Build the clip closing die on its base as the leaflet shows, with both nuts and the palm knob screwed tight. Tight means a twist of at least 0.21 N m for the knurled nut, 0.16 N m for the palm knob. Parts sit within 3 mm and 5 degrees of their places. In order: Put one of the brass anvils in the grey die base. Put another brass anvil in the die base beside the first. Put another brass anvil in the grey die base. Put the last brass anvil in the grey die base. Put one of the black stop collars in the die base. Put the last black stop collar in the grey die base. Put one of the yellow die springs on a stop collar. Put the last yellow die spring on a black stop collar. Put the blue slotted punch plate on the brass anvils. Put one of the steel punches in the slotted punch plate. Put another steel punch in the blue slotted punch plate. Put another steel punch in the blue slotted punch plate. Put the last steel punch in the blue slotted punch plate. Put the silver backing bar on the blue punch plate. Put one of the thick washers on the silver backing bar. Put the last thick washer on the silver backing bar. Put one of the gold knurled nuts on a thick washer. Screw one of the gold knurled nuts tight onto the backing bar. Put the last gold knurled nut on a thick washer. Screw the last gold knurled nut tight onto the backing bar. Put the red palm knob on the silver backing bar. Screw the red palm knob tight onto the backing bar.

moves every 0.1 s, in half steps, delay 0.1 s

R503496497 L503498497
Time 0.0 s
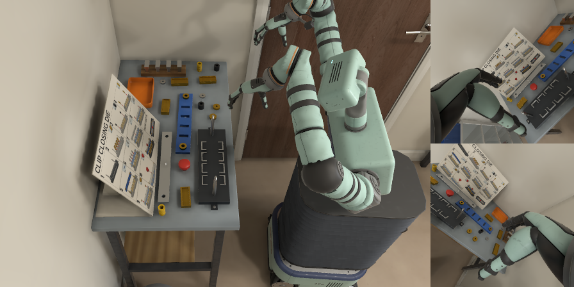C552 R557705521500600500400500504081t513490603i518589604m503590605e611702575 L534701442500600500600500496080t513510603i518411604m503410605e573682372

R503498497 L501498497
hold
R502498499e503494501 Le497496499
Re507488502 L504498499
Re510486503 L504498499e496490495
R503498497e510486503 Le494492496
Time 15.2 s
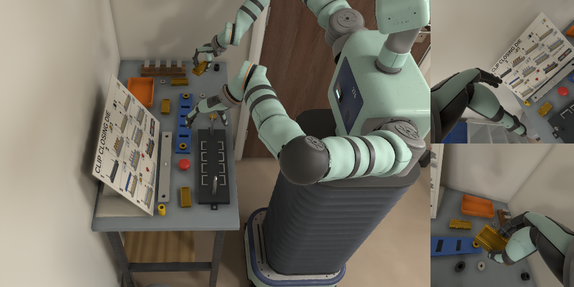C552 R498747536491598482416502554028t512518605i519558605m505558605e572661566 L505701423500600500600500505080t513510603i518411604m503410605e550644353

R507448445498460500500
R506450443500460500500
R508452440500462498500
R508456440498462499500
R507458438498462500500e491478488
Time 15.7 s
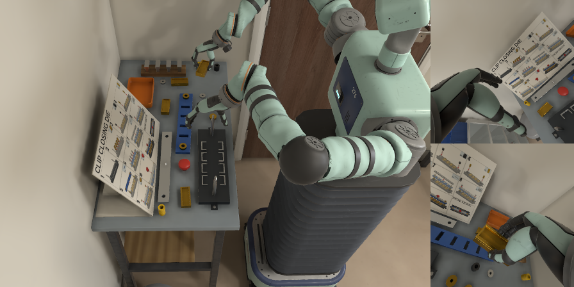C552 R500735520499598479402503520028t512518605i519558605m505558605e574655566 L505701423500600500600500505080t513510603i518411604m503410605e550644353

R507460438500462500500
R507464438500462500500
R509466436500462500500
R508468434500462500500
R508472434500464500500
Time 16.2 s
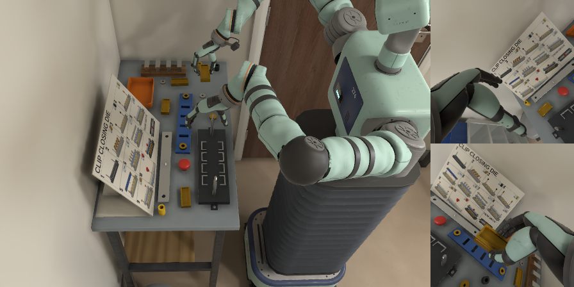C552 R502727504506598480401503484028t512518605i519558605m505558605e570650562 L505701423500600500600500505080t513510603i518411604m503410605e550644353

R508474434500464500500
R508478434498462500500
R509482436498462500500
R509484438500462500500
R510490440500462500500
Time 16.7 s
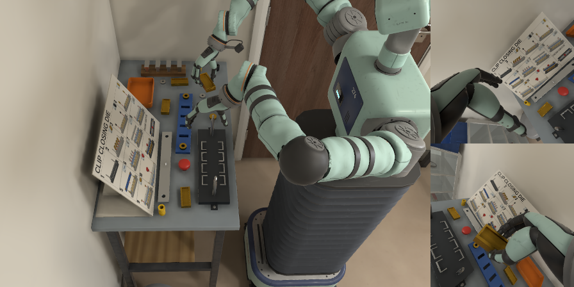C552 R503723486513598484413503450028t512518605i519558605m505558605e563649556 L505701423500600500600500505080t513510603i518411604m503410605e550644353

R513496443498464500500
R512500448498464500500
R511506454498462500500
R513514460499462502500
R513524468499464502500
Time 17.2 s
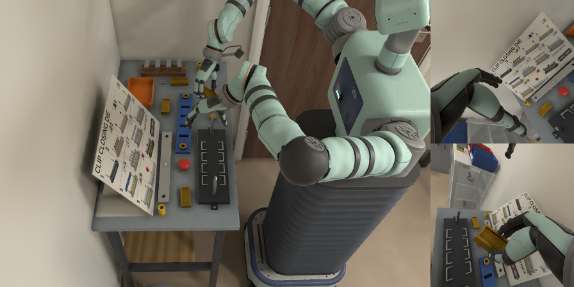C552 R506725473517598488436502423028t512518605i519558605m505558605e554655551 L505701423500600500600500505080t513510603i518411604m503410605e550644353

R513532476500464500500
R513540484500462500500
R515552492499462502500e480552486
R515568500499464502500
R514580507498464500500
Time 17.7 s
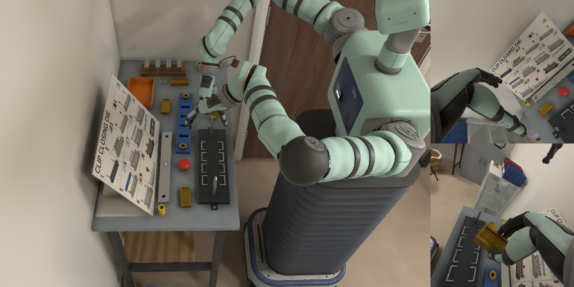C552 R509739470520598494467501406028t512518605i519558605m505558605e549669547 L505701423500600500600500505080t513510603i518411604m503410605e550644353

R513592511498466500500
R512598514500470502500
R511600512500474502500
R508598508500478502500e495572470
R506594507500482502500e493566465
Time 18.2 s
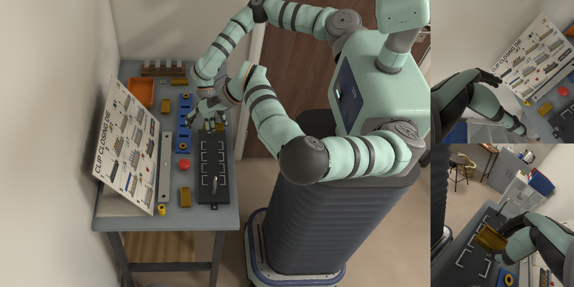C552 R511767473521598499494500400028t512518605i519558605m505558605e547691542 L505701423500600500600500505080t513510603i518411604m503410605e550644353

R505586505500484502500e497564464
R505568503500488502500e500552469
R502546500500492502500
R502530500
R502518500500498502500
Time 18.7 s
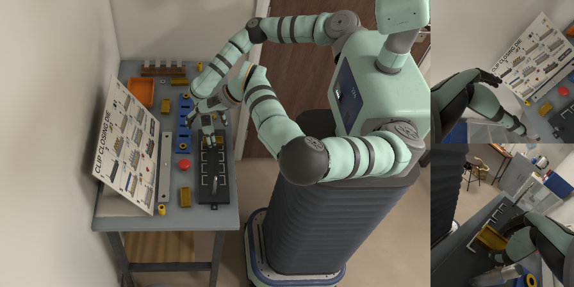C552 R512785474521598500504499400028t512518605i519558605m505558605e547704535 L505701423500600500600500505080t513510603i518411604m503410605e551644353

R502508500
hold
hold
R502494500502500500500
hold
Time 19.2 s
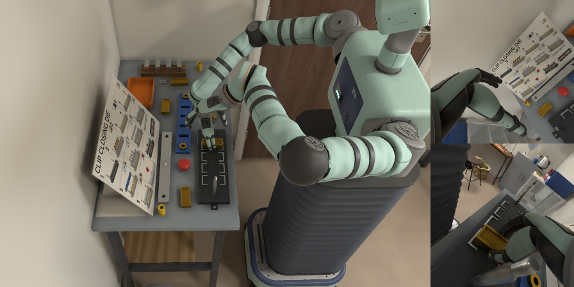C552 R511787474521598501505500400028t512518605i519558605m505558605e547705534 L505701423500600500600500505080t513510603i518411604m503410605e551644353

hold
R502500500500500502500t501529489i499485496m500485493
R502506500501500504500
R504508499
R502508500
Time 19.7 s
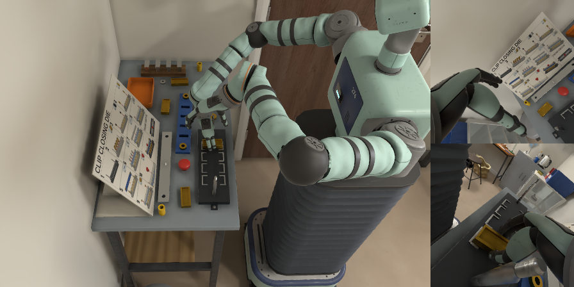C552 R512789474519598502505501400028t510518604i520558605m505559605e548706533 L505701423500600500600500505080t513510603i518411604m503410605e550644353

R502504500
Rt504529490i498486496m499485494
hold
hold
R502498500t502523493i499489497m500489496
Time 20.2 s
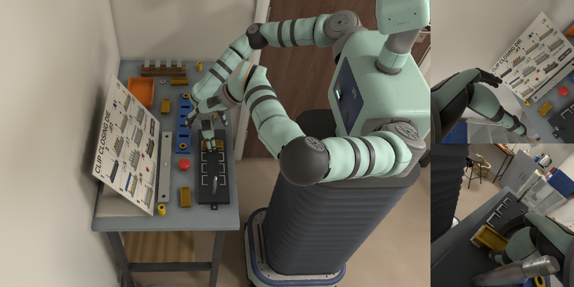C552 R512790474519598502505501400028t512518604i519558605m505558605e548707533 L505701423500600500600500505080t513510603i518411604m503410605e550644353

Rt500508499i500496499m500496499
Rt500499500i500501500m500501500
Rt500499500i500501500m500501500
Rt500499500i500502500m500502500
Rt500498500i500502500m500502500
Rt500495500i500505500m500505500
Rt501496500i500505500m500505500
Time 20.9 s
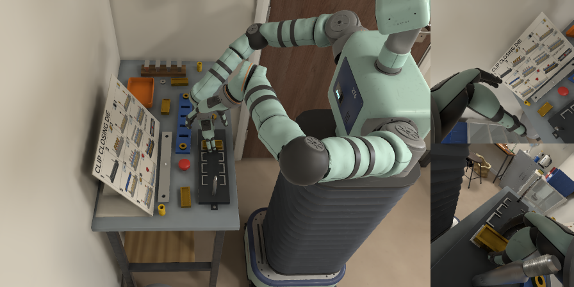C552 R511790474519598502505501400035t512514604i520561605m505562605e548707533 L505701423500600500600500505080t513510603i518411604m503410605e550644353

Rt501498500
Rt501500500
Rt500501500
Rt500501500
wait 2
R500480500t500499500i500501500m500501500
R496466499
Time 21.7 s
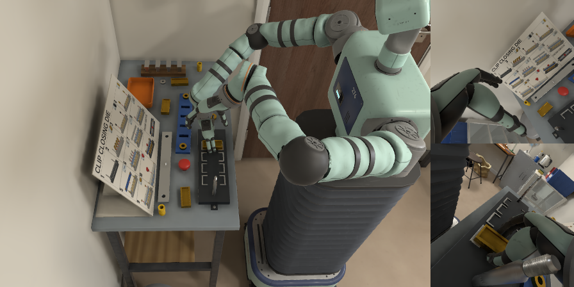C552 R511790474519598502505501400041t512512604i520566605m505566605e548706533 L505701423500600500600500505080t513510603i518411604m503410605e550644353

R496462499
R498468499
R500480498
R500490500
hold
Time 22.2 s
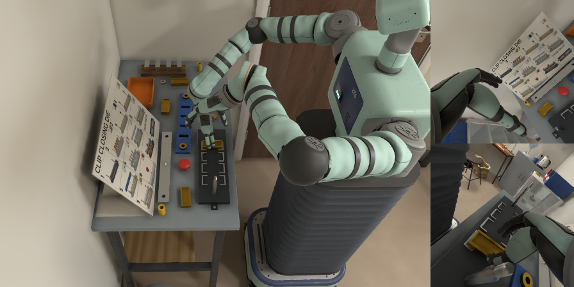C552 R510783474519598502505501400043t512511604i520567605m505567605e547703535 L505701423500600500600500505080t513510603i518411604m503410605e550644353

hold
hold
hold
R504498499
hold
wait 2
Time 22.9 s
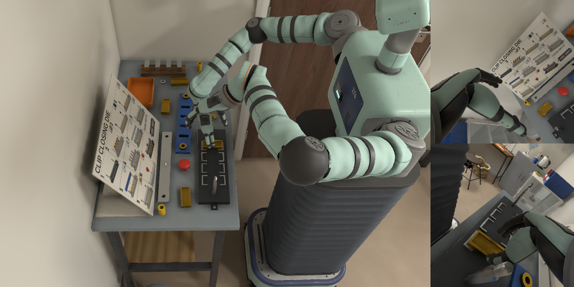C552 R510783474519598502505501400043t512511604i520567605m505567605e547703535 L505701423500600500600500505080t513510603i518411604m503410605e550644353

hold
R505498497 B502499500
R509498496 B503498500
R509498496 B504498500
R513496495 B505497500
R516496492e499492502 B507496500
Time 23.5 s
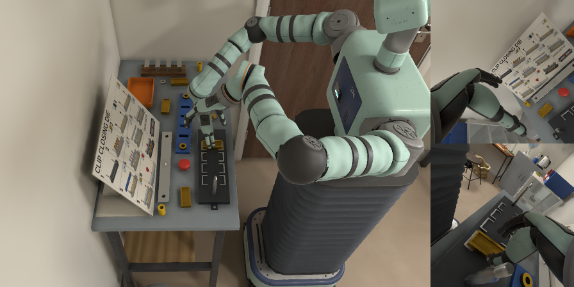C552 R510783474519598502505501400043t512511604i520567605m505567605e546703537 L503701424500600500600500505080t513510603i518411604m503410605e549644354

R518498491 B508495500
R520498489 B509494500
R524498488 B510493500
R524496488 B511493500
R526496487 B512493500
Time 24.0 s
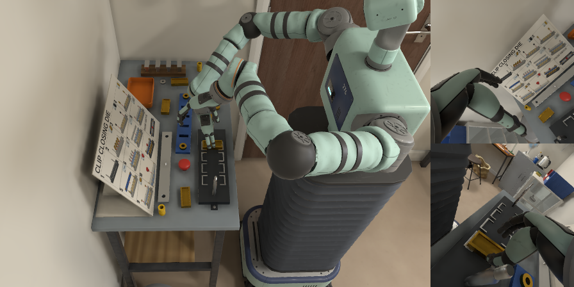C552 R510783474519598502505501400043t512511604i520567605m505567605e540701541 L498701427500600500600500505080t513510603i518411604m503410605e543644357

R527496485 B512492500
R529498484 B513492500
R532498486 B513492500
R531498484 B514491499
R531496484 B514491499
